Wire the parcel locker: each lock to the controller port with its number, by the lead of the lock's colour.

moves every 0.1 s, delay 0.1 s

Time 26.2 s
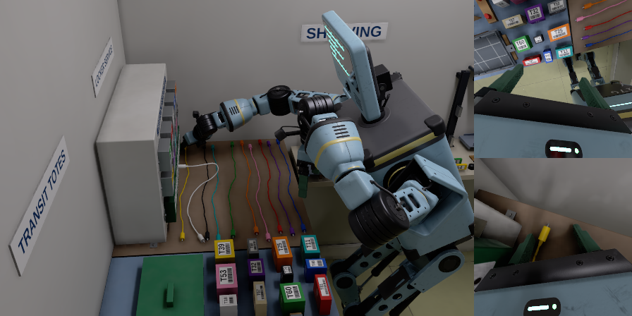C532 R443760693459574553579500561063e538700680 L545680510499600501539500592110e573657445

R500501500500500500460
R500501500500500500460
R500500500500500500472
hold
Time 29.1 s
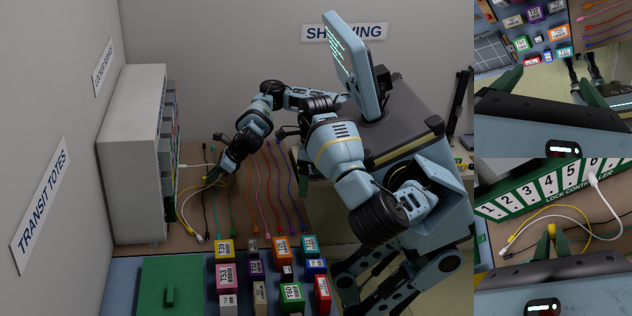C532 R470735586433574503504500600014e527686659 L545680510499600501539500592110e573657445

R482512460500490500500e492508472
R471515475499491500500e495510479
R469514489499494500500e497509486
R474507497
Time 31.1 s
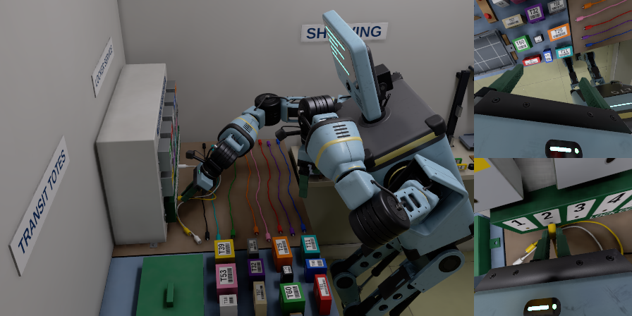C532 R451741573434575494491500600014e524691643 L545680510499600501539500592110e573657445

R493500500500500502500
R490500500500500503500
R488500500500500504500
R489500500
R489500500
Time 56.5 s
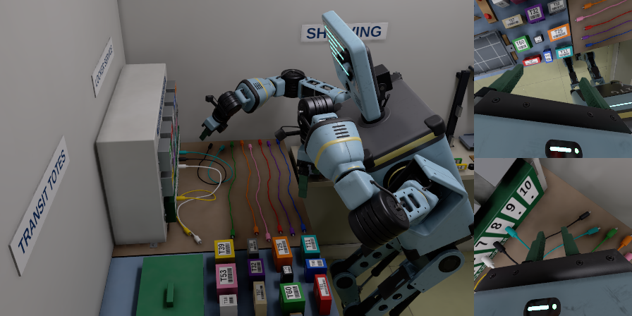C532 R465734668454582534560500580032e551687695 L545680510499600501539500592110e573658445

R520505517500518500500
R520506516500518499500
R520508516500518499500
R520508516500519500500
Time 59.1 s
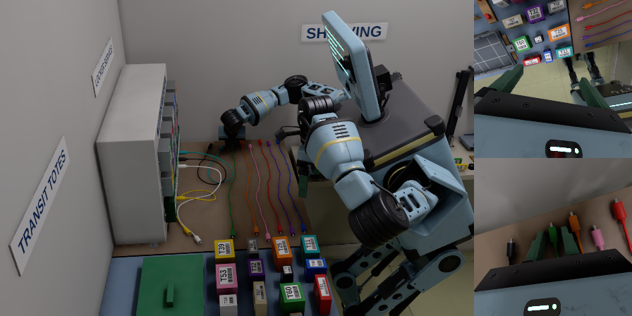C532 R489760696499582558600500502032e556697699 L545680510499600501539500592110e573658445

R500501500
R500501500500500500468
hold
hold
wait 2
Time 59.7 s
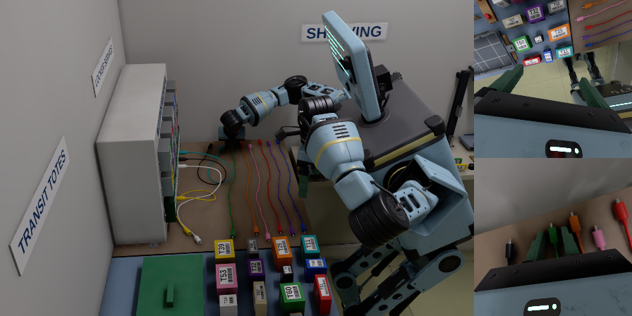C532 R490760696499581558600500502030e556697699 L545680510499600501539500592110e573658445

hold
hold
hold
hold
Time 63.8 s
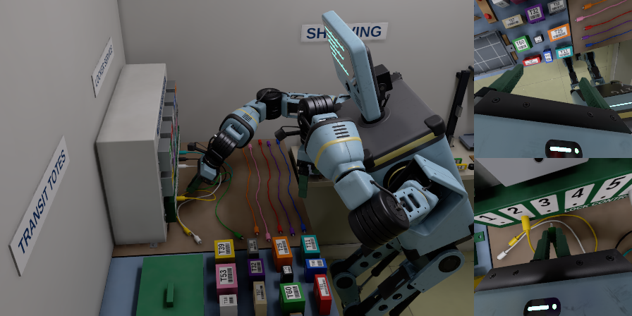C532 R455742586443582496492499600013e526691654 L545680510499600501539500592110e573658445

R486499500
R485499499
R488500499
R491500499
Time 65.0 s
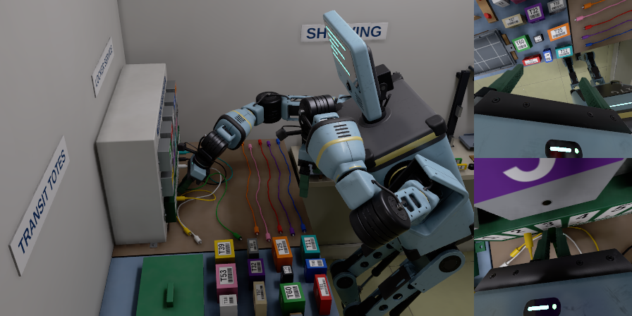C532 R446742585442582496491499600013e525692648 L546680511499600501539500592110e573658445

R490500500499500503500
hold
R491500500
R496499500500500501500
R501499500500500500500
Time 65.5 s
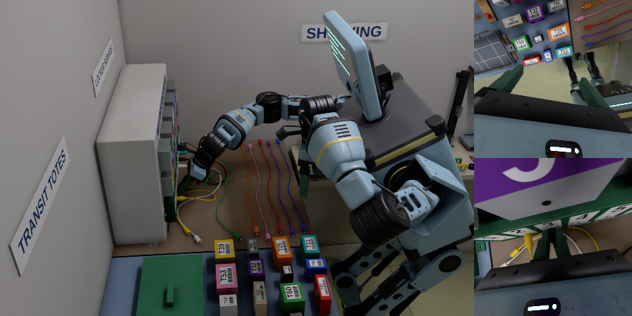C532 R446742585442581495491499600013e525692649 L546680510499600501539500592110e573658445

R502499500500500500500
hold
R502499500
hold
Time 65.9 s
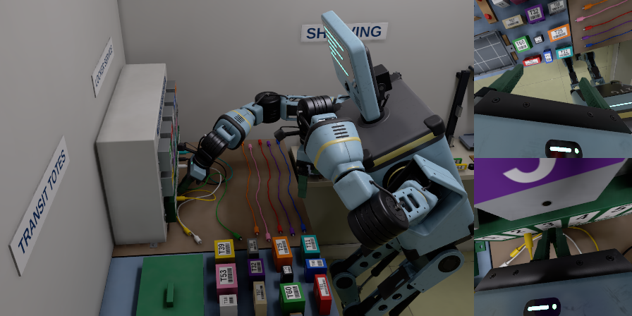C532 R446742585442582495491499600013e525692649 L545680510499600501539500592110e573658445

R500500500
hold
hold
hold
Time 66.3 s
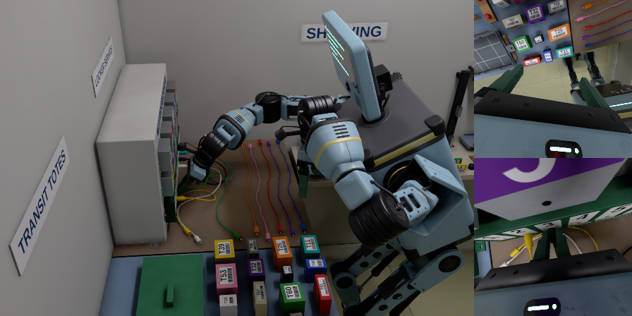C532 R446742585442581495491499600013e525692649 L545680510499600501539500592110e573658445

R501500500500500500519
hold
hold
hold
R500499501
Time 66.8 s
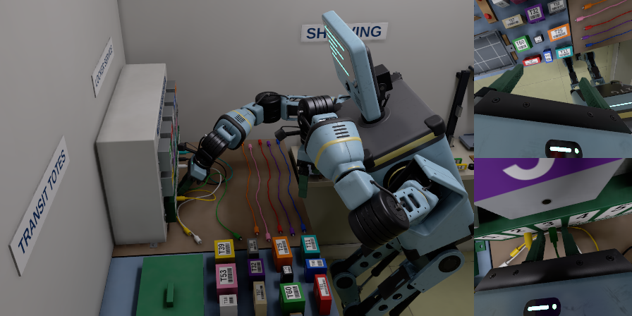C532 R447742585442581495491499600032e525692649 L545680510499600501539500592110e573658445

R506489502500502499500
R514477505500504499500
R519476517500509500500
R521484532500514500500
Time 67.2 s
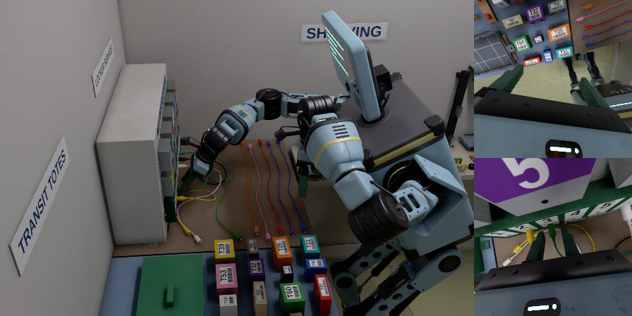C532 R452734589442582499498500600032e526689654 L545680510499600501539500592110e573658445

R521492542500517500500e509493529
R520498545500519500500e510495528
R520502545500519499500e511499527
R520503545500518499500e513500528
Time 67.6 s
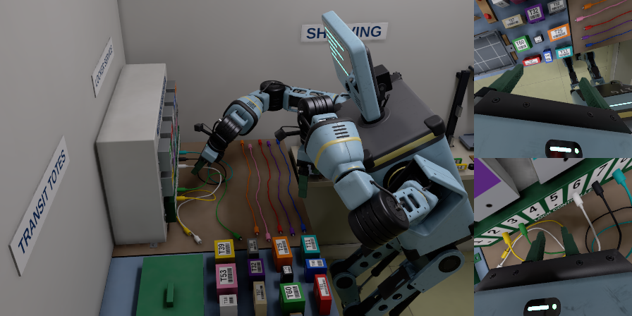C532 R461732608444582515525500597032e530687666 L545680510499600501539500592110e573658445

R520504545500518499500e514500527
R520505545500518499500e514501525
R520506545501518500500e515502525
R521505544501518500500e515502523
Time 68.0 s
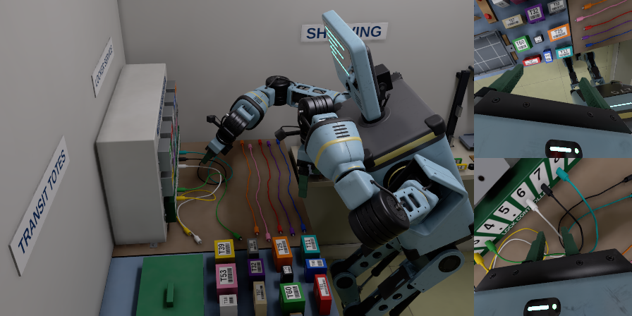C532 R469734628450582529550500586032e536687678 L545680510499600501539500592110e573658445

R522504544500519499500e517502524
R523505543500518499500e517503522
R523506543500518500500e519503523
R523506543500518500500e520503522
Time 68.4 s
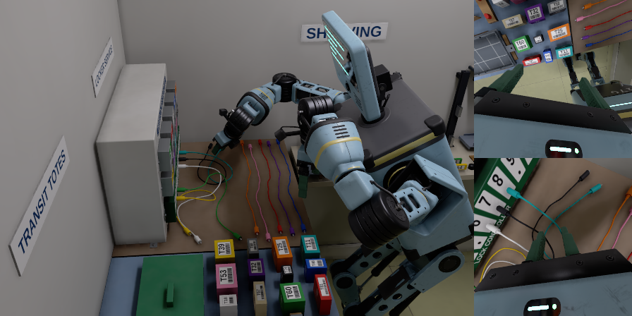C532 R479736647460582541572500569032e544688688 L545680510499600501539500592110e573658445

R524506542500518499500e520503520
R524506542500518499500e520502518
R524507542500518500500
R524507542500519500500
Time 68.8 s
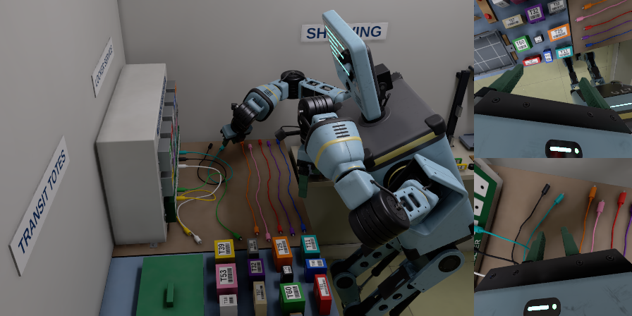C532 R490739666473582550588500547032e554690697 L545680510499600501539500592110e573657445

R523507542500518499500
R522507542501518499500
R516510541501518500500
R509514540500518500500
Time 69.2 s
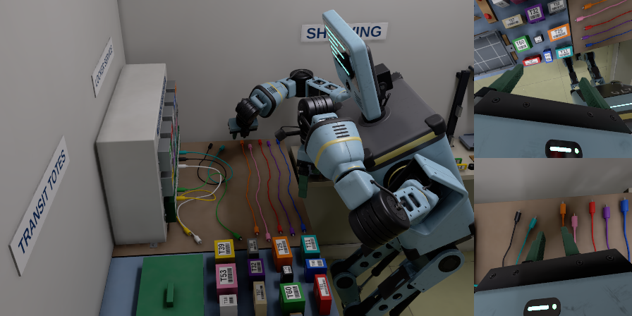C532 R499743684488582556598500521032e563691704 L545680510499600501539500592110e573657445

R504515533500513500500
R502515525500508500500
R501510513
R501504505500501500500
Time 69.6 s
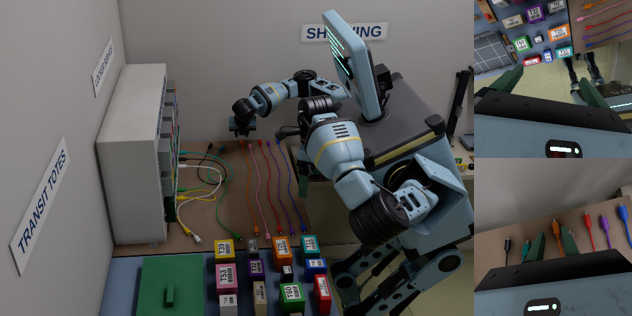C532 R500749695496582557600500507032e566693706 L545680510499600501539500592110e573657445

hold
hold
hold
R500511502e501499501
R501522506500499500500
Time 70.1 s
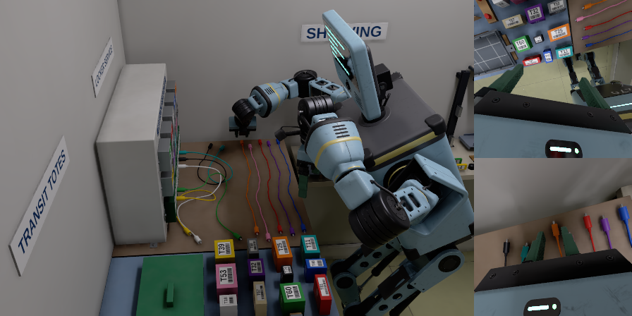C532 R500751696496582557600500507032e566693706 L545680510499600501539500592110e573657445

R500523508500498500500
R499519507
R500515505
R500510504
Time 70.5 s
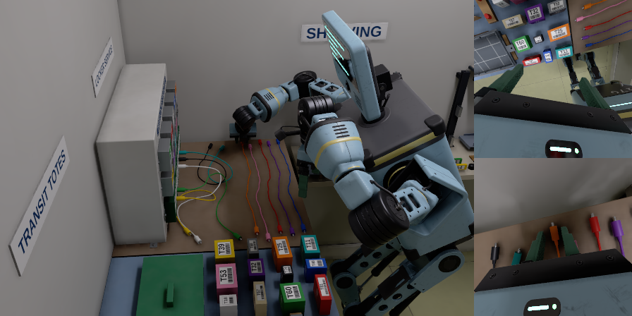C532 R500759699496582557600500508032e567695706 L545680510499600501539500592110e573657445

R500506502
hold
R500501500
R500501500500500500468
hold
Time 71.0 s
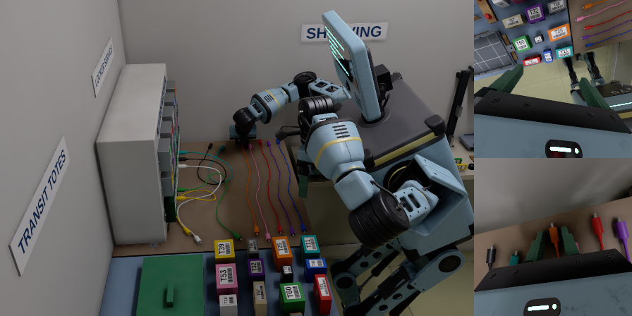C532 R500760700495582557600500508032e567695706 L545680510499600501539500592110e573657445

hold
hold
hold
hold
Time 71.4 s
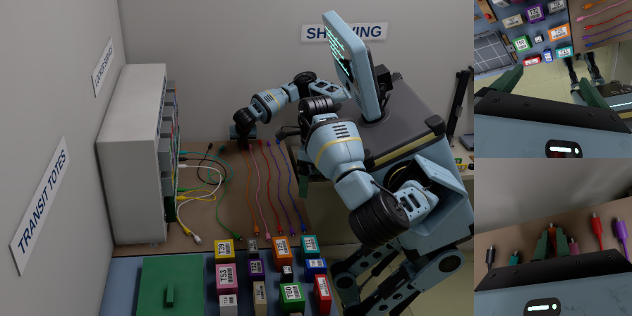C532 R500760699496582557600500508013e567695706 L545680510499600501539500592110e573657445

R499489500500496501500
R498476499500492501500
R498471497500487500500
R498473494500484500500
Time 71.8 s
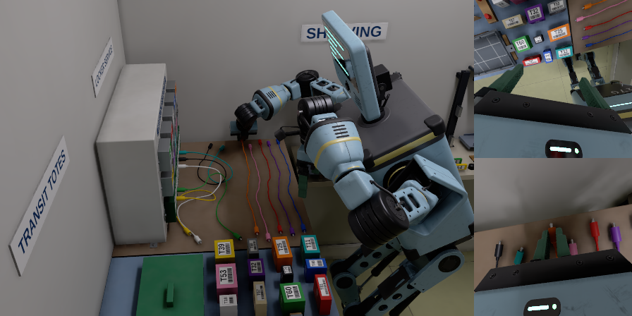C532 R500752699488582556598500520013e570693708 L545680510499600501539500592110e573657445

R494476490500482500500
R488479488501482500500
R483483486501482500500
R480487484500482500500
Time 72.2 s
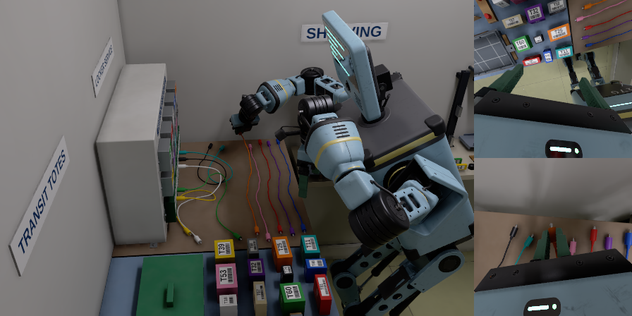C532 R495743694474582551589500546013e572691709 L545680510499600501539500592110e573657445

R479490483500482500500e493494497
R478491483500482500500
R477492483500481500500
R477493483500481500500
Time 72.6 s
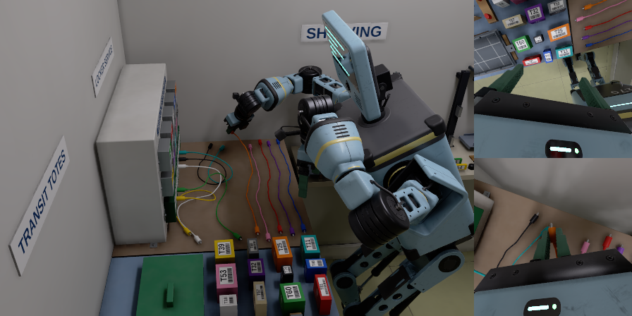C532 R485739686461582542573499569013e569689708 L545680510499600501539500592110e573657445

R478493482500482501500
R479494481499482501500
R479495480500482500500
R480495480500482500500
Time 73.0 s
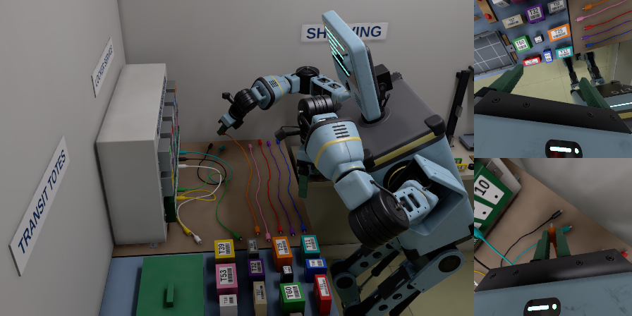C532 R476737678451582530551500586013e566689706 L545680510499600501539500592110e573657445

R481496478500482500500
R481497478500482500500
R481499478500482500500
R481501479500482501500e490497494
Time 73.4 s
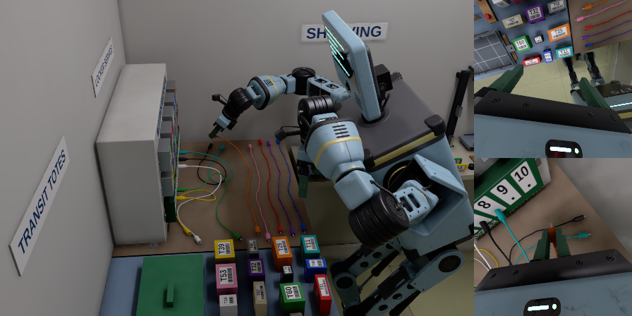C532 R467735668445582515526499597013e561689703 L545680510499600501539500592110e573657445

R480504481500482501500
R478507486500482500500
R476510490499483500500
R474512494500486500500
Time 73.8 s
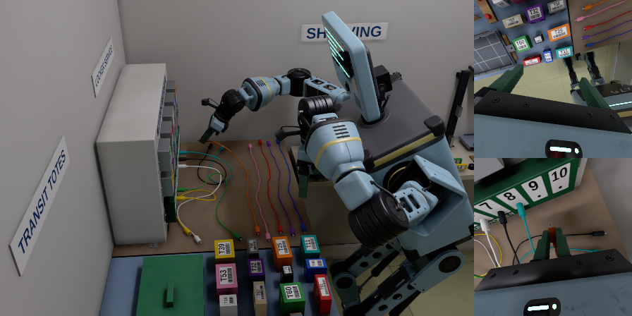C532 R458738661443582499499500600013e556690700 L545680510499600501539500592110e573658445

R474510497500492500500
R477506498
R487502499
hold
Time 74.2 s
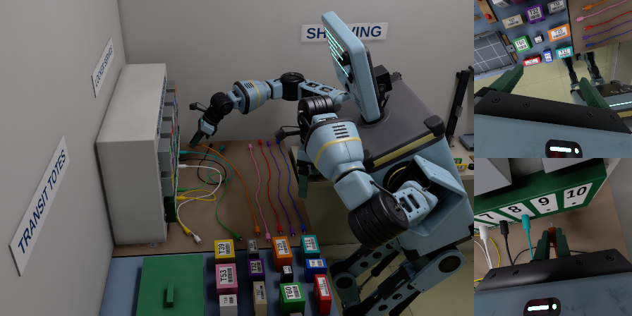C532 R449741660443582495492500600013e550691694 L545680510499600501539500592110e573658445

R500499501
hold
hold
hold
R492501499
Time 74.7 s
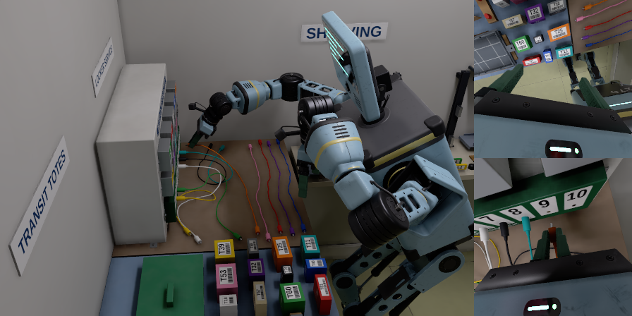C532 R448741660443582495492500600013e550691694 L545680510499600501539500592110e573658445

R485501499
R486501499
R489500499
R491500499
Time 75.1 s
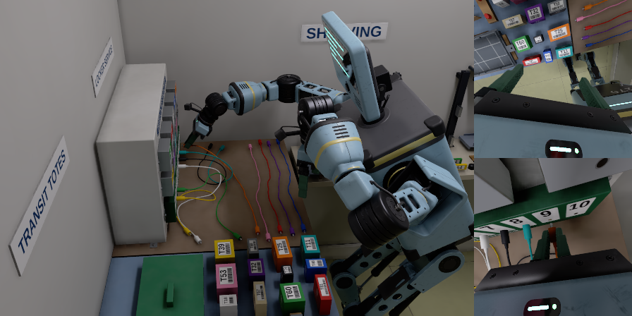C532 R443742660443582495492500600013e546692690 L545680510499600501539500592110e573658445

R491500499
R491500500500500502500
R490499500500500503500
R488499500500500504500
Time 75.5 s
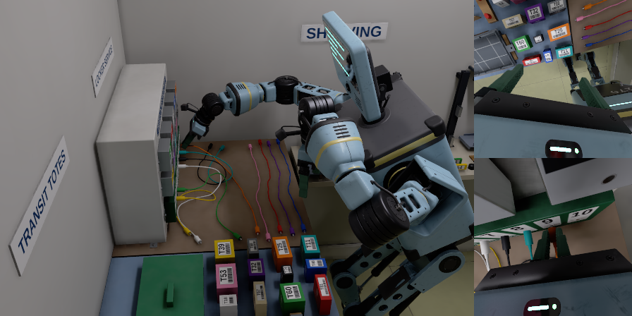C532 R441742660443582495492500600013e544693688 L546680510499600501539500592110e573658445

R486499500500500504500e496498495
hold
hold
hold
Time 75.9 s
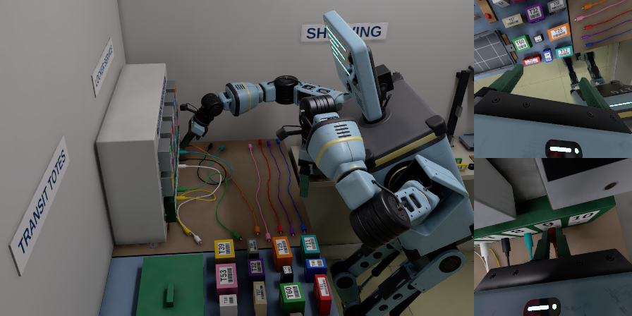C532 R440742660443582495491500600013e544692687 L546680510499600501539500592110e573658445

hold
R496499500500501502500
R501499500500501500500
R502499500
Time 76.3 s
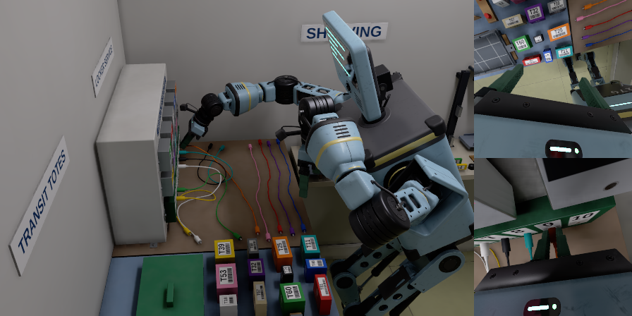C532 R440742660443582495491500600013e544692688 L545680510499600501539500592110e573658445

hold
hold
hold
R500500500
hold
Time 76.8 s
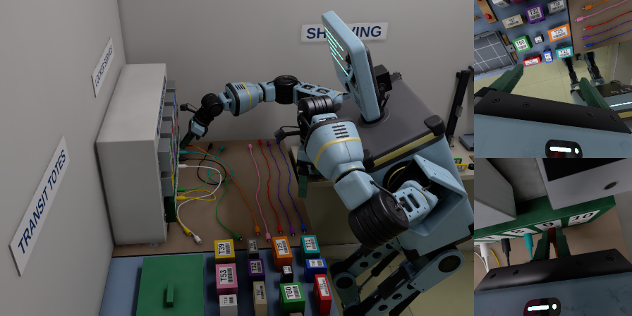C532 R440742660443582495492500600013e544692688 L545680510499600501539500592110e573658445

hold
hold
R501500501500500500519
hold
hold
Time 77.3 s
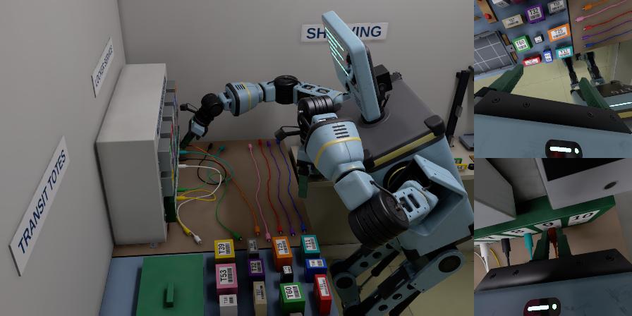C532 R440742660442582495492500600030e544692688 L545680510499600501539500592110e573658445

R500500499
R500499499
R506489500500502500500
R514477502500504500500
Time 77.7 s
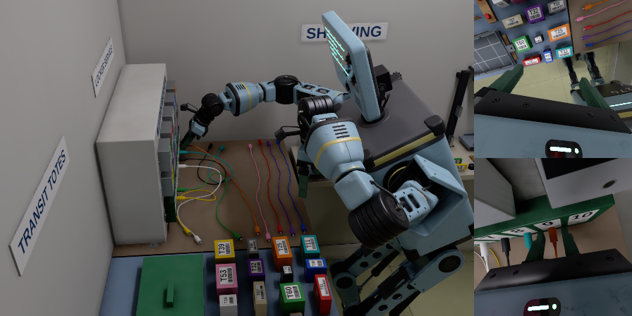C532 R441740660443582496493500600032e545691689 L545680510499600501539500592110e573658445

R521477507500509500500
R525485510500515499500
R527493512500519499500
R529498514500520500500
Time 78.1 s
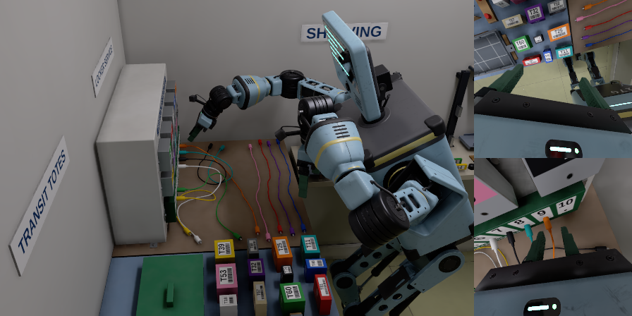C532 R452733664443582508513500599032e551688695 L545680510499600501539500592110e573658445

R530503515500519500500
R530505514500519500500e513498510
R530505513499519499500e512497509
R530505512499519499500
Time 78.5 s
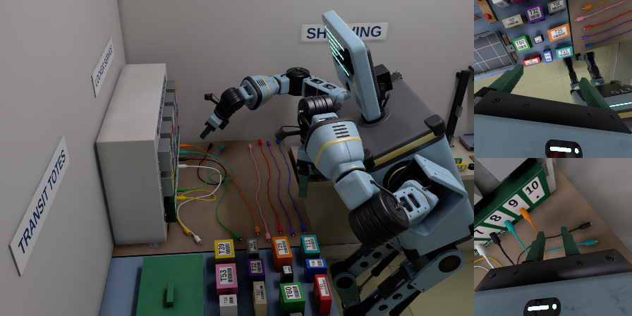C532 R465734670447582524541500591032e557687700 L545680510499600501539500592110e573658445

R532506512500519499500
R531505510500519500500
R532506509500519500500
R532506509500519499500
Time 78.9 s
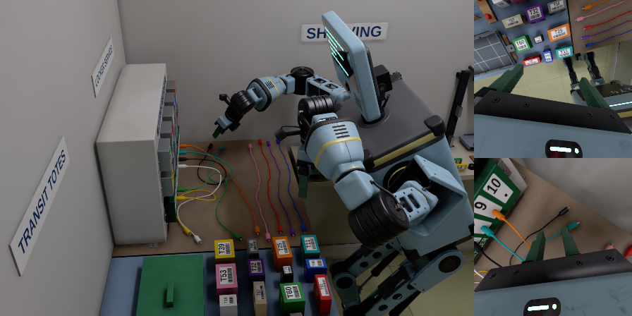C532 R479736675456582538566500575032e562689704 L545680510499600501539500592110e573658445

R532506509500519499500
R532506508500519500500
R532507507500519500500e507500504
R533507507500519499500e507499504
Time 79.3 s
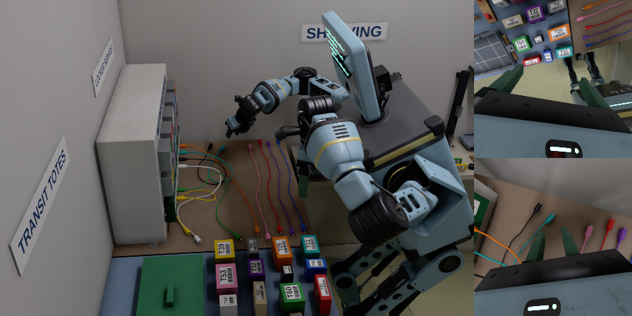C532 R493739678469582549585501553032e565690706 L545680510499600501539500592110e573658445

R533506508500520499500e507500504
R532508508500520499500
R525511510500519500500
R518515515500518500500
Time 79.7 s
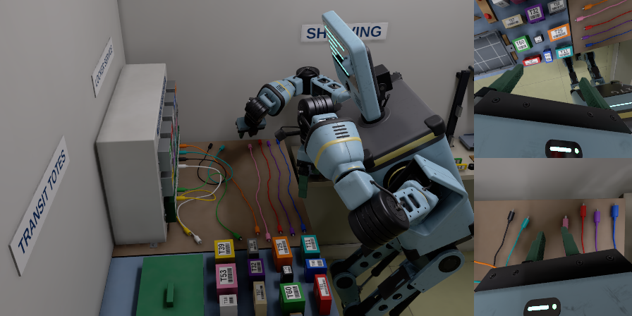C532 R507742682484582556596501526032e568690707 L545680510499600501539500592110e573658445

R510516519500514499500
R504515520500509499500
R501510513500504500500
R500504505
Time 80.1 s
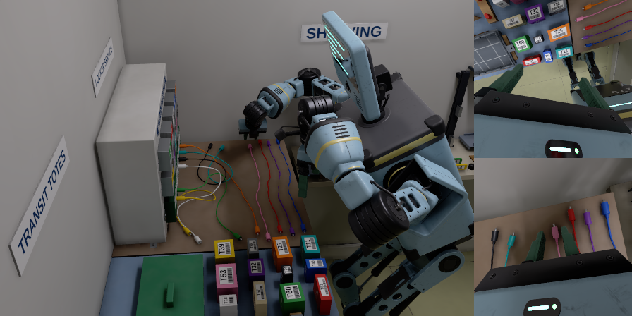C532 R509749690494582557599500511032e571692708 L545680510499600501539500592110e573658445

hold
R500500500500500500500
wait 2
R500511497
R500522495500501500500
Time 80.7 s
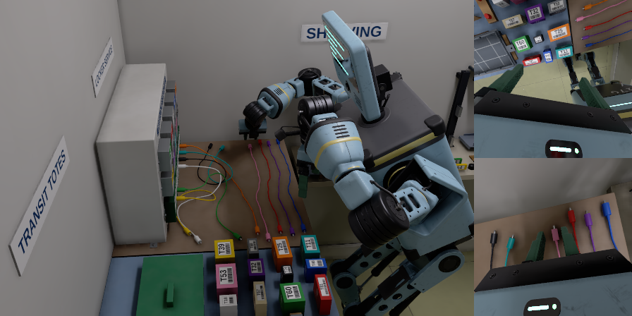C532 R509749690493582557599500511032e570693708 L545680510499600501539500592110e573658445

R499524498
R499520503
R500515505
R500510504
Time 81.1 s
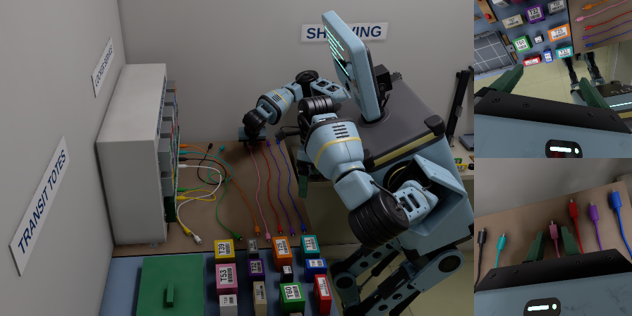C532 R509759690494582557599500510032e569695707 L545680510499600501539500592110e573658445

R499505502
hold
R500501500
R500501500499500500467
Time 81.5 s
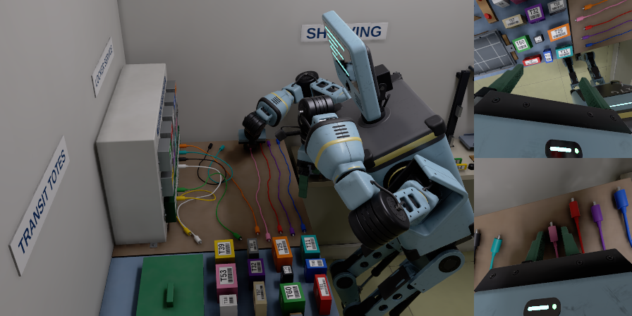C532 R509760691494582558599500510032e569695707 L545680510499600501539500592110e573658445

hold
hold
hold
hold
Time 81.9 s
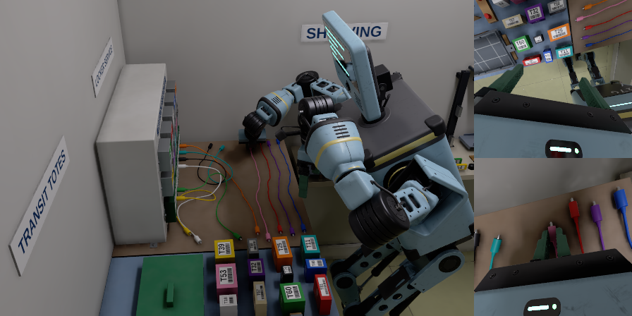C532 R509760691494582557599500510014e569695707 L545680510499600501539500592110e573658445

hold
R499489500500497500500
R498477500500492500500
R498471499500487500500
R497472498500484500500
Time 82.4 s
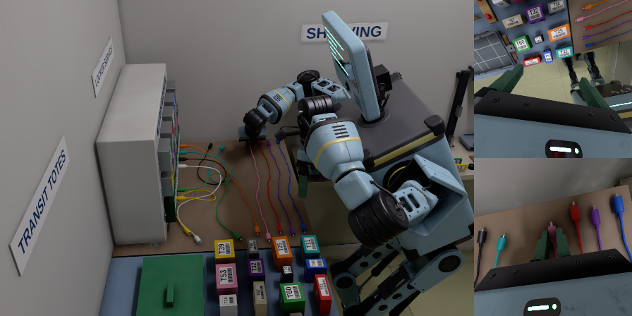C532 R509754691490582556598500518014e573693709 L545680510499600501539500592110e573658445

R492476497500483500500
R485479495500482500500
R480484494501482500500e501494501
R476488494501482501500e497494499
